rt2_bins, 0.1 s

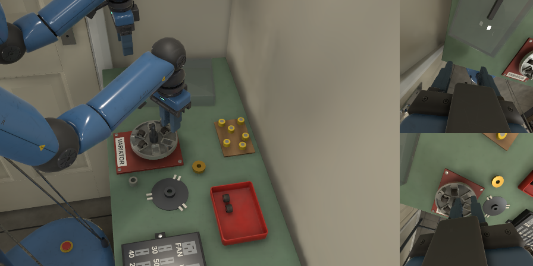R 480 39 111, 0 -1 -100, 49 -87 1, 22. L 430 330 162, 0 0 -100, 0 -100 0, 60. Base. Camera 295 -640 908, 24 60 -76, 94 -33 3

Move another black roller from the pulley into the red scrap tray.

0 126 135 122 128 128 121 196 128 128 128 128 128 128 92 128 128 128
